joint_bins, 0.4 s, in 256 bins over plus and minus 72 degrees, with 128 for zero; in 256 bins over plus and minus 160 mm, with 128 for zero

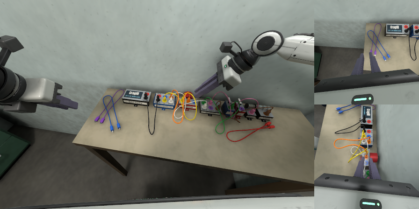R joints 105 58 -109 99 115 -58 -40, 510 -200 980, 16 48 -86, 95 -31 1, 17. L joints 126 77 -112 138 80 -79 62, 412 290 1034, 46 1 -89, 1 -100 0, 21. Torso joints 373. Base. Head -2 50. Camera 147 -3 1338, 65 -3 -76, -4 -100 0

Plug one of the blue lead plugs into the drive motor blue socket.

145 145 124 158 100 127 195 41 128 128 128 128 128 128 128 41 128 128 128 128 128 128
